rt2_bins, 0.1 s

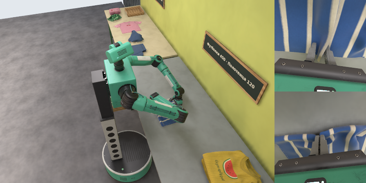R 351 -11 842, 9 0 -100, -11 99 -1, 2. L 563 13 815, -9 -2 -100, -11 99 -1, 23. Base. Camera -40 -1236 2297, 13 73 -68, 97 -23 -6

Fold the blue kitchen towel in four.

0 128 128 128 128 128 128 253 128 128 128 129 128 128 206 128 128 128
